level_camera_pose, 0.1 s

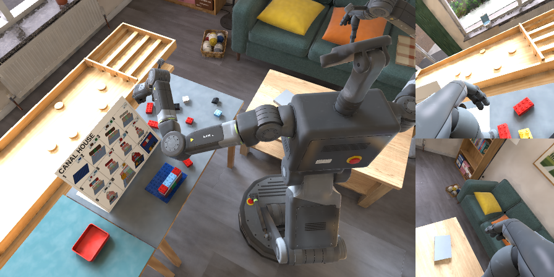R 546 786 992, 0 100 0, -5 0 100, 96, tips 15 -12 123, 21 106 124, 4 106 125, -13 107 122, -28 104 102. L -326 1019 859, 2 99 12, 99 0 -13, 43, tips 15 -18 124, 23 -75 125, 7 -75 125, -10 -40 66, -21 -39 59. Base. Camera 1207, -3 85 53, 100 4 0
R636696498500600500495500600096t500500500i500500500m500500500r500500500l500500500 L419755465502599512599500487043t500500500i500500500m500500500r500500500l500500500 B500500500

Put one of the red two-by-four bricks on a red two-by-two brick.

R637696498500600500495500600096 L414761475502599515600500491043t499500500
